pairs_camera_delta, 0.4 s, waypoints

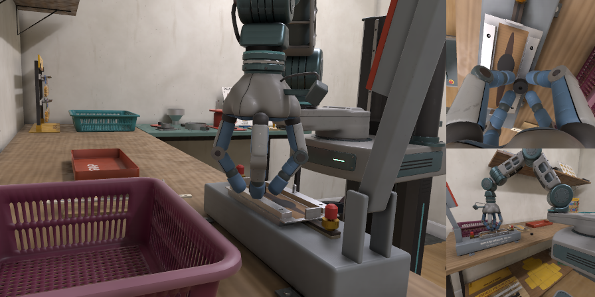R 51 51 550, -3 99 15, -99 -5 10, 32, tips 0 -25 157, 25 0 157, 0 26 157, -26 0 158. Camera 230, 3 -99 -15

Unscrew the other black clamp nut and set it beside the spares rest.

position x=+2 y=+0 z=+0 rotation rx=-1.6 ry=+47.7 rz=+7.2 grip=+1 thumb thumb_x=+0 thumb_y=+0 thumb_z=+0 index index_x=+0 index_y=+0 index_z=+0 middle middle_x=+0 middle_y=+0 middle_z=+0 ring ring_x=+0 ring_y=+0 ring_z=+0
